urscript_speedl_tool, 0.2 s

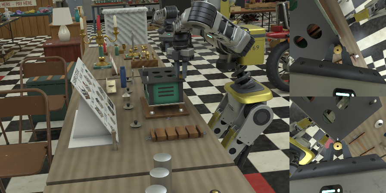R 113 369 1736, -1 100 0, -91 -1 41, 25. L 138 413 1508, 0 100 0, 78 0 -63, 24. Base. Camera 596, -2 32 95, 100 6 0

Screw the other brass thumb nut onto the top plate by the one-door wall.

speedl(in_tool([-0.001, 0.000, 0.081, 0.04, -0.03, 0.00]), a=5) # right
rq_move(255) # right
speedl(in_tool([0.000, 0.000, 0.000, 0.00, 0.00, 0.00]), a=5) # left
rq_move(254) # left
set_base([0.000, 0.000, 0.00])
